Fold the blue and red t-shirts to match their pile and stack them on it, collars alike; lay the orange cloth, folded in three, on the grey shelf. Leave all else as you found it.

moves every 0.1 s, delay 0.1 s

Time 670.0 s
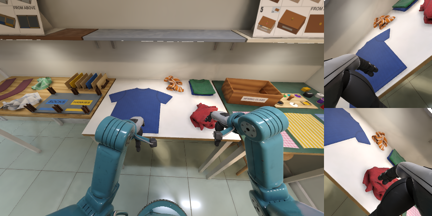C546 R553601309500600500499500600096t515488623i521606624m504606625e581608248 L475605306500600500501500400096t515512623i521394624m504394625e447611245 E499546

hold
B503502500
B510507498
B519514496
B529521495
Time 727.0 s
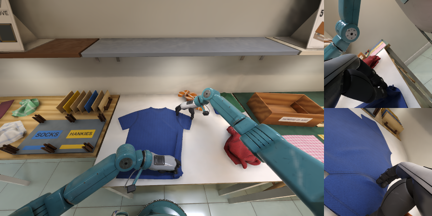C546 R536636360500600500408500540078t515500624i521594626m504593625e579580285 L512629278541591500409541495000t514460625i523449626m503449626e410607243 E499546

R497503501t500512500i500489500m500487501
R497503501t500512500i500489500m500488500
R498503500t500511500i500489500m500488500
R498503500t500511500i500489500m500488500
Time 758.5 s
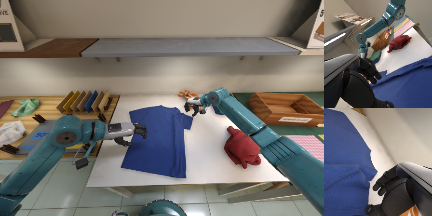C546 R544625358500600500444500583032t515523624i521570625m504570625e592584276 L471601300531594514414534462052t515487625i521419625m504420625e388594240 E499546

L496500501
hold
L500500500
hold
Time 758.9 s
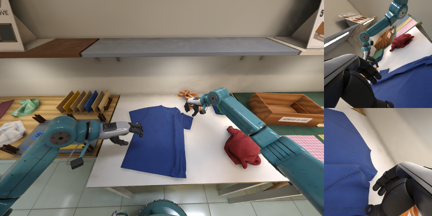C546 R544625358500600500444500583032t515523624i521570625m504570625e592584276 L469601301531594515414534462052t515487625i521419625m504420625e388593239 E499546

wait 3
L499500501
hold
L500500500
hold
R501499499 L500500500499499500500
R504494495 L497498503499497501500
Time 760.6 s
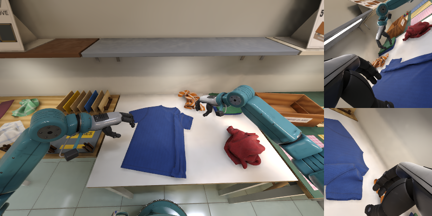C546 R557609345497600507451492587032t515523624i521570625m504570625e612579262 L459595309524595519425530442052t515487625i521419625m504420625e386590242 E499546

R520476480502503502500 L486490512499490501500
R520476481503503502500 L486490512499490502500
R519476481503503502500 L486490512499490502500
R519475481502503502500 L486490512499490501500
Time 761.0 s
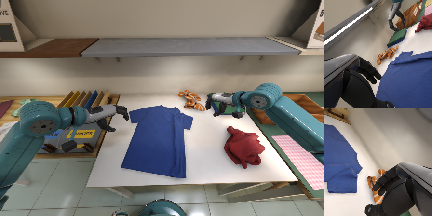C546 R565598336494599512455487588032t515523624i521570625m504570625e621572252 L453590314519596520434528431052t515487625i521419625m504420625e385588245 E499546

R519476481502503501500 L487490511499490501500
R515481485502503501500 L490492509499492501500
R510487490 L493495506500495501500
R504494495 L496498504
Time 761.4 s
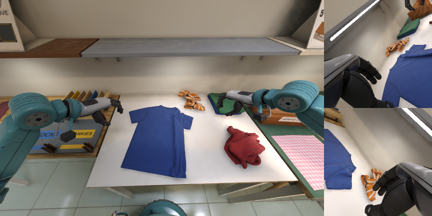C546 R572589329493599516459483590032t515523624i521570625m504570625e628563244 L448587319516597521443526422052t515487625i521419625m504420625e384587248 E499546

R501498499500500500500
hold
hold
hold
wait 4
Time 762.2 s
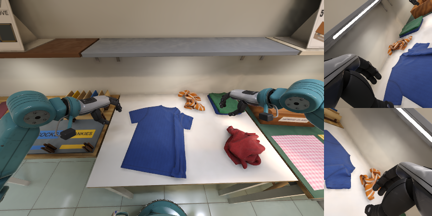C546 R572588329493599516459483590032t515523624i521570625m504570625e628562243 L448586319515596522444526422052t515487625i521419625m504420625e384587248 E499546

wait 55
R496504503498502499500
R490508508495503498500
R485512513492504498500
R481515515491505497500 L500500500
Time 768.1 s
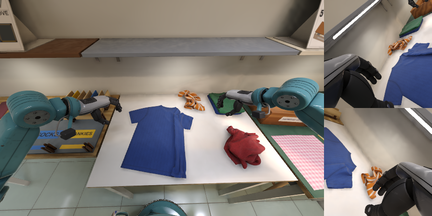C546 R569591331495599509463490592032t515523624i521570625m504570625e624568251 L447586319515596522444526422052t515487625i521419625m504420625e384587248 E499546

R479517515491506496500
R480518515491506496500
R481519516492505497500
R482519516493504497500
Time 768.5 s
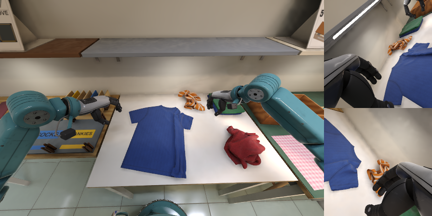C546 R561599338500600496470504595032t515523624i521570625m504570625e612574265 L448586319515597522444526422052t515487625i521419625m504420625e384587248 E499546

R482520515494503497500
R483521514495503498500
R484522514497502499500
R484521514498502499500
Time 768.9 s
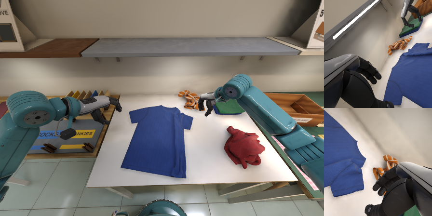C546 R553608344503599487474513596032t515523624i521570625m504570625e602578273 L448586319515596522444526422052t515487625i521419625m504420625e384587248 E499546

R484522513
R485522514
R486522514
R486522514
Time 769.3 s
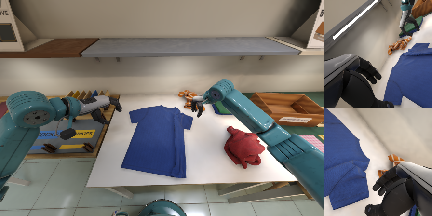C546 R547617350503599486476514596032t515523624i521570625m504570625e594581277 L448586319515596522444526422052t515487625i521419625m504420625e384587248 E499546

R487523513
R489524511
R493527507
R497528504
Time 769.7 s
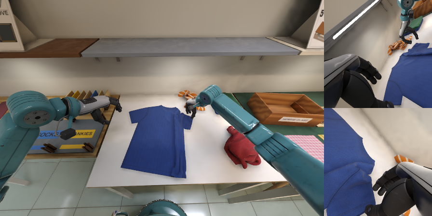C546 R542628354504599486476514596032t515523624i521570625m504570625e588584278 L448586319515596522444526422052t515487625i521419625m504420625e384587248 E499546

R499523501
R499516500
R500508500
hold
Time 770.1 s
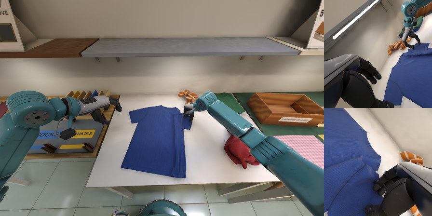C546 R542635355503599487476514596031t515523624i521569625m504570625e586586277 L448586319515596522444526422052t515487625i521419625m504420625e384587248 E499546

hold
R502501499
R503501499
R504501498
R505501498
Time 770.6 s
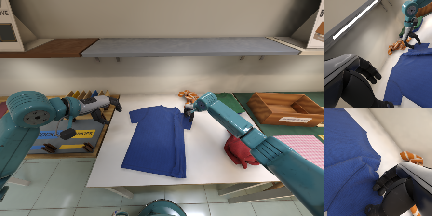C546 R543635355503599487475514596031t515523624i521569625m504570625e587586277 L448586319515596522444526422052t515487625i521419625m504420625e384587248 E499546

R505501498
R505501498
R506502497m500500501
R506502497i499500500
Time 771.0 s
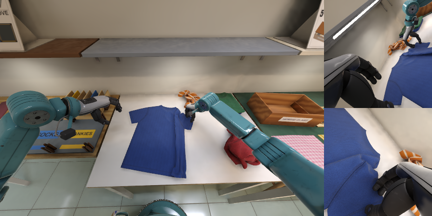C546 R544635354503599487475513596032t515523624i521571625m504570625e589586276 L448586319515596522444526422052t515487625i521419625m504420625e384587248 E499546

R506502497
R506502498
R506502498i500498500
R505502498
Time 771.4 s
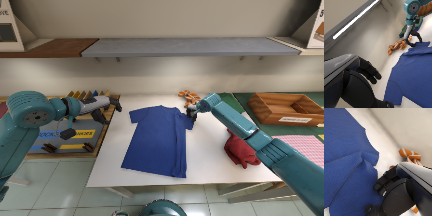C546 R546635353503599487475513596033t515523624i521571625m504571626e590586275 L448586319515596522444526422052t515487625i521419625m504420625e384587248 E499546

hold
Rm500499499
hold
Rm500498499
hold
R501501499i500498500
R501498499m499500500
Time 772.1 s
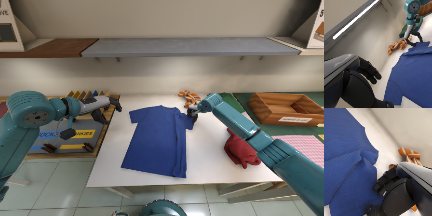C546 R547635353503599487475513596032t515523624i521570626m504569625e591586275 L448586319515596522444526422052t515487625i521419625m504420625e384587248 E499546

R501495499m500501500
R501490501500499500500
R501486503501498500500i500501500
R502486505502496501500
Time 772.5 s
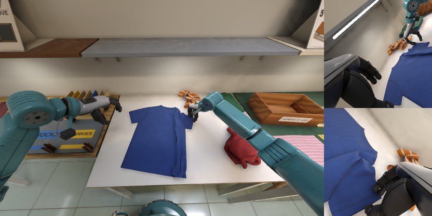C546 R548631353504599487474513596031t515523624i521569626m504570625e591585275 L448586319515596522444526422052t515487625i521419625m504420625e384587248 E499546

R503488508503494502500
R504490510504492502500
R505492511505490502500
R506494512505490502500
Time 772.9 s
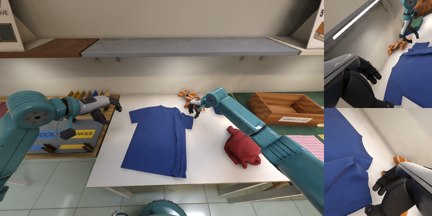C546 R549627357502600493463507593032t515523624i521570626m504570625e593583276 L448586319515596522444526422052t515487625i521419625m504420625e384587248 E499546

R506495512505490502500
R504497510505492502500
R503499507503494501500
R502500503501497501500
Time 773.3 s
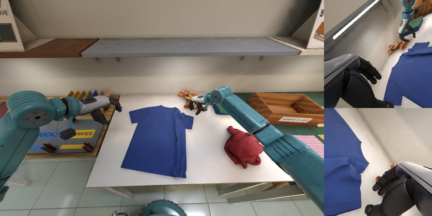C546 R551625362500600500452501588032t515523624i521570626m504570625e594582277 L448586319515596522444526422052t515487625i521419625m504420625e384587248 E499546

hold
R500500500
hold
Rt500497500i500503500m500503500
R499500499500503500500t500492500i500509500m500508500
R497500498500506500500t500486500i500514500m500514500e502500498
